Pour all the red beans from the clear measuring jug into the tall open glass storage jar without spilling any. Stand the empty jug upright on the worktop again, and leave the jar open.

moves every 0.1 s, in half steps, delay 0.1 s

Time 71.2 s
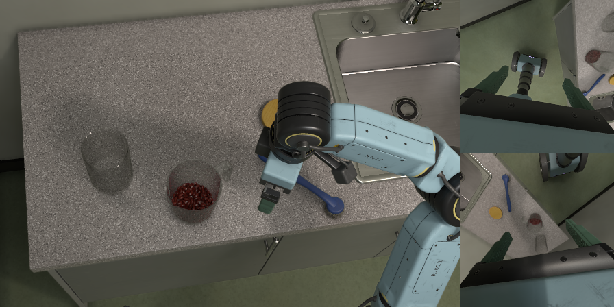C567 R541730333500600501465501406110e605713326 L480746263501600500534499594110e513714200

hold
R500496500 L500496500
R500484500e500484500 L500484500e500484500
R500470500e502468501 L500470500e501468498
R500458500e500458500 L500458500e500458500
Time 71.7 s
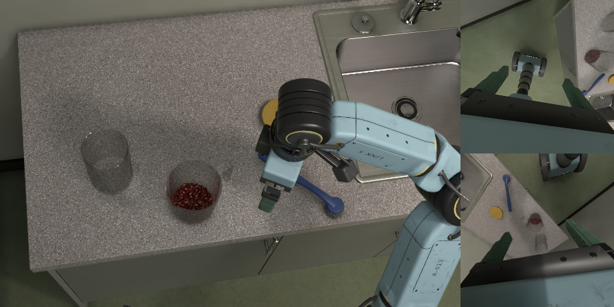C567 R541725333500600501465501406110e605709325 L480741263501600500534499594110e513711200

R501450498e497456497 L500450500e501460504
R500450500e497456497 L500450500e501462504
R500458500e498460499 L500458500e499462502
R500462500e500462500 L500462500e500462500
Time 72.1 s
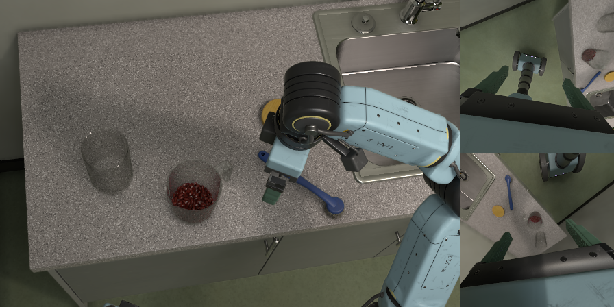C567 R541715333500600501465501406110e605700325 L480730263501600500534499594110e513702201

R500462500e500462500 L500462500e500460500
R500460500e500460500 L500460500e500460500
R500460500e500460500 L500460500e500460500
R500464500e502462501 L500462500e500460500
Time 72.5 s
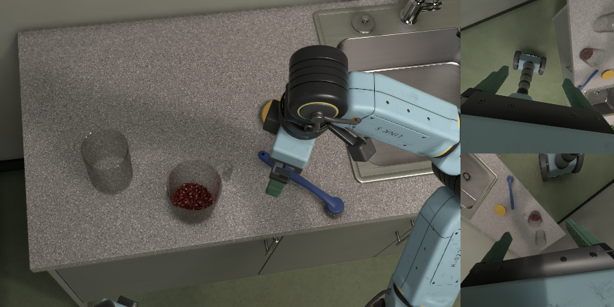C567 R541707333500600501465501406110e604691325 L480723263501600500534499594110e513693201

R500464500e502462501 L500462500e500460500
R500466500e503462503 L500466500e499458498
R500478500e505470505 L500478500e498462493
Le499480496
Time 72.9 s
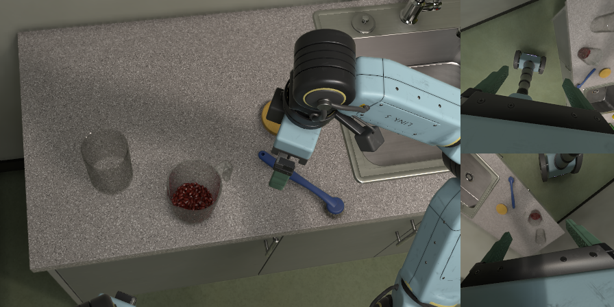C567 R541700333500600501465501406110e605683326 L480715263501600500534499594110e513684200

hold
hold
hold
R500498500
hold
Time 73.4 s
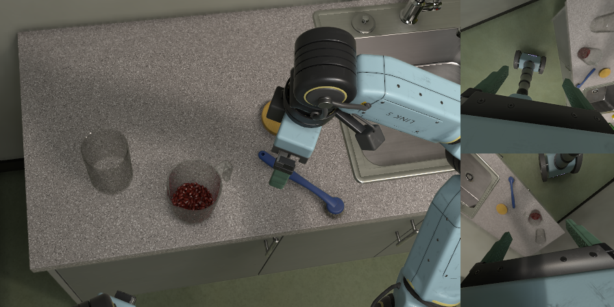C567 R541700333500600501465501406110e605683326 L480716263501600500534499594110e513684200

R498502501499500502500
R490512506495502503500
R483524510492504506500
R473534516489506510500
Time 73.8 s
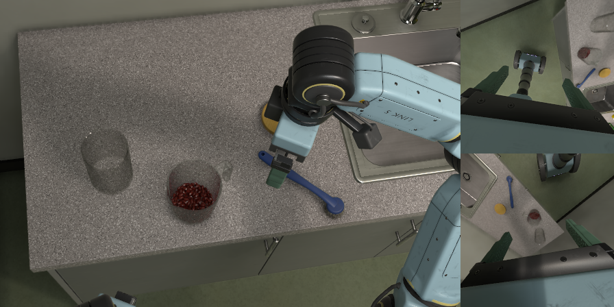C567 R538704335496600497464495407110e605685328 L480716263501600500534499594110e513684200

R466546518484508512500
R460556519479510515500e499544545
R456564519477512517500e499554551
R449572520472516520500e501562552
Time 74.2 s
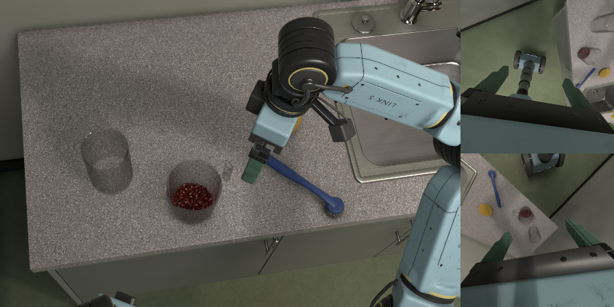C567 R530715339486598484459479411110e605694337 L480716263501600500534499594110e513684200

R446580515468518521500e505570551
R446584511465522522500e508580550
R444586508461526523500e510588548
R447586505457530522500e514596543
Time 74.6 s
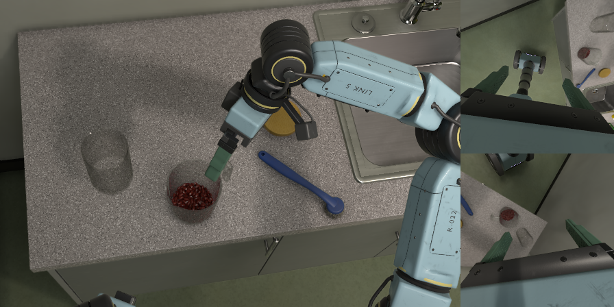C567 R516736342463584460450446432110e606711348 L480716263501600500534499594110e513684200

R448586503453534521500e520606536
R450584501449538520500e522614528
R456580501445540519500
R462576503444542518500
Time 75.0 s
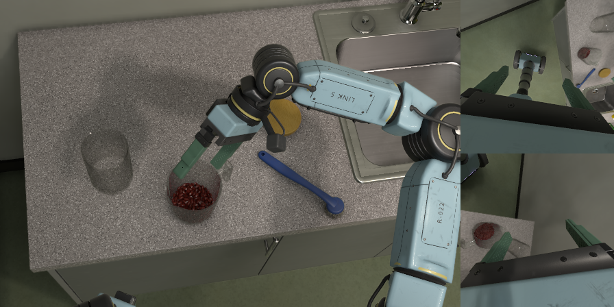C567 R506754342439558446446419475110e610734354 L480716263501600500534499594110e513684200

R468570504442544516500
R475564508441546513500e539616485
R482562512441548513500e542610474
R492560516443548512500 L500500500
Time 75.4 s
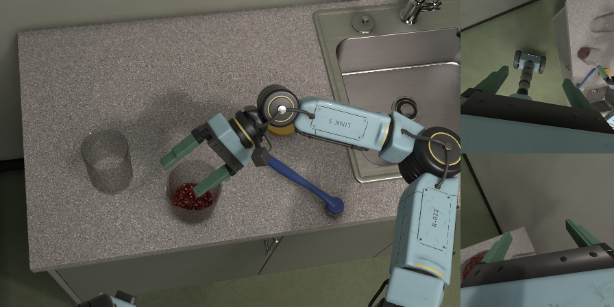C567 R501769345416526453457416532110e618759351 L480716263501600500534499594110e513684200

R501554521444546510500
R508552525446544509500
R516550527448542509500
R522548526450542508500
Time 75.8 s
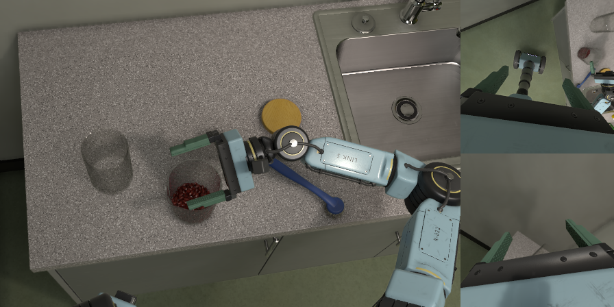C567 R503779349404506474477433570110e627779341 L480716263501600500534499594110e513684200

R526544527457538507500
R528540526461534506500
R527538522466532505500
R526534519470528505500
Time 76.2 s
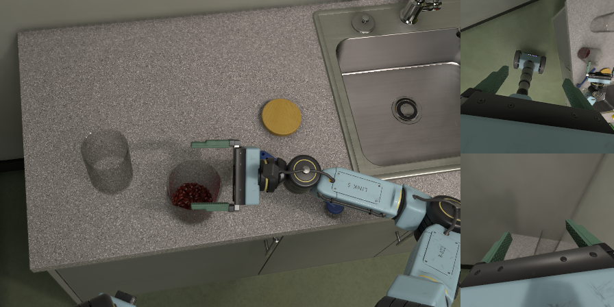C567 R509789355400497504505460592110e635790329 L480716263501600500534499594110e513684200

R525526517476522504500
R520520511481516503500
R514514508487512503500
R509510504494508500500
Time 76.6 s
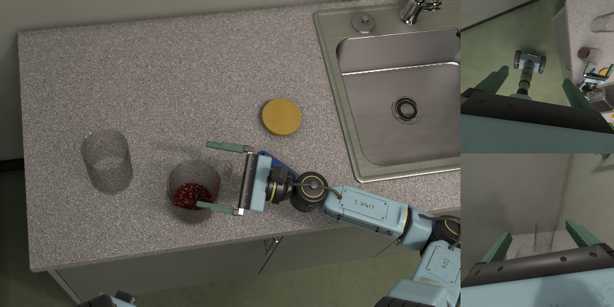C567 R513793358401496515516472595110e638794322 L481716263501600500534499594110e513684200

hold
hold
hold
R513502499498504499460
R531508500496508499460
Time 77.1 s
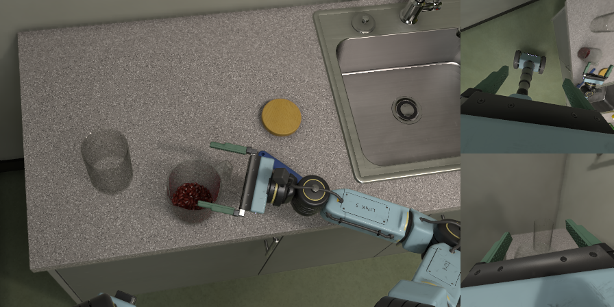C567 R514794358402496517517473595109e639794321 L480716263501600500534499594110e513684200

R554518500492516500460
R571528498488526499460
R573536496486530498462
R567540495486530498500
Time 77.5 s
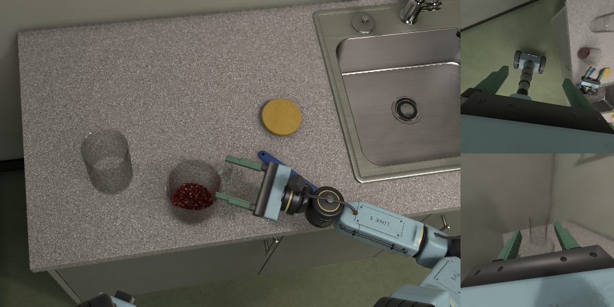C567 R529800357406500534534481592045e648795307 L481716263501600500534499594110e513684200

R557544496486530498500
R545546495486532498500
R532548496486532498500
R524550496486530498500
